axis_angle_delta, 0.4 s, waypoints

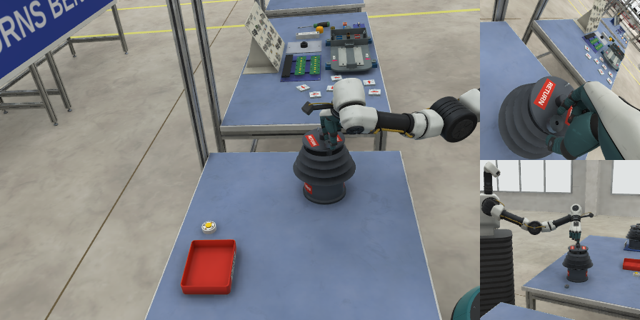R 560 -468 224, 0 0 -100, -31 -95 0, 22, tips 16 20 124, 15 73 125, 7 43 74, -10 40 66, -21 40 59. Base. Camera 1222 419 923, -32 -77 -56, -88 46 -12

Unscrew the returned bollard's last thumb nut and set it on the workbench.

position: 0.1 0.0 0.0; rotation: 0.37 0.42 0.83 0.2; gripper: 1.5; thumb: 0.0 0.6 0.0; index: 0.0 -0.6 0.0; middle: 0.0 0.0 -0.2; ring: 0.0 0.0 -0.1; little: 0.0 0.0 0.0
base: 0.0 0.0 0.0
